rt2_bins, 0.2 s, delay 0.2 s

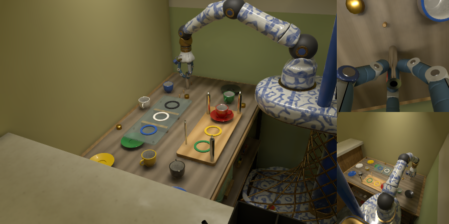R 641 -79 101, 0 0 -100, 70 -71 0, 15, tips 0 -15 147, 13 8 147, -14 8 147. Base. Camera -20 1330 839, 42 -74 -53, -89 -45 -7

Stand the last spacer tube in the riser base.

0 128 128 128 128 128 128 255 128 134 125 121 123 122 135 124 122 128 128 128
